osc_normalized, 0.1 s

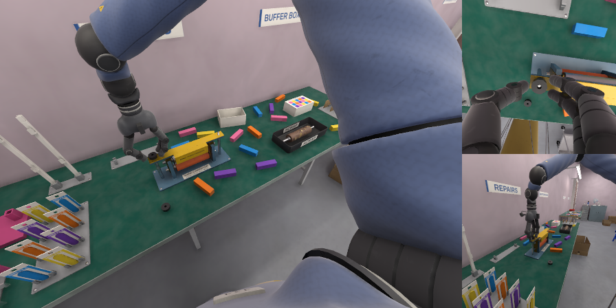R 663 76 918, 0 0 -100, 24 -97 0, 37, tips 0 -30 176, 15 29 178, -15 29 178. Base. Camera 132 -32 1369, 66 -26 -71, -36 -93 0

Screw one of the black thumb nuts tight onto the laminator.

[0.001, -0.003, -0.005, -0.004, -0.007, 0.301, 0.51, 0.000, 0.000, 0.000, 0.000, 0.000, 0.000, 0.000, 0.000, 0.000, 0.000, 0.000, 0.000]
